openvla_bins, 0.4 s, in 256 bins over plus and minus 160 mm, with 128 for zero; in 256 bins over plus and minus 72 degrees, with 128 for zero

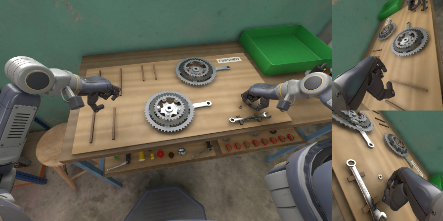R 354 -21 651, -1 56 83, -63 -65 43, 2, tips 18 33 106, 19 57 108, 7 43 73, -10 40 65, -21 40 59. L -205 -23 541, 0 56 83, -67 62 -42, 19, tips 17 -23 106, 17 -71 108, 6 -44 74, -10 -40 66, -21 -39 60. Base. Camera 537, 0 -56 -83

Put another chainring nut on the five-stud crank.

128 126 125 128 128 128 0 128 129 127 128 127 128 128 128 126 128 128 126 129 129 127 128 128 128 128 128 128 51 128 128 128 128 128 128 128 128 128 128 128 128 128 128 128 128 128 128
